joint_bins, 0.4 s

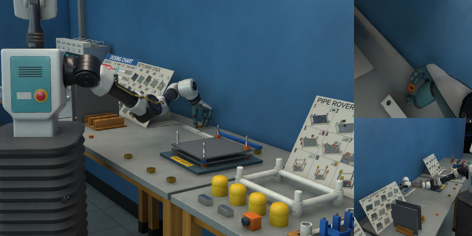R joints 46 40 56 15 -66 26, 560 -644 14, 0 0 -100, 69 -72 0, 36, tips 15 22 124, 24 72 125, 7 72 125, -10 40 66, -21 39 59. Torso joints 240. Base. Camera -1927 -448 615, 97 -3 -22, -3 -100 0

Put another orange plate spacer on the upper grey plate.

129 128 126 128 129 127 63 128 133 128 128 122 128 128 122 128 128 128 128 128 128 128 128 128 128 128
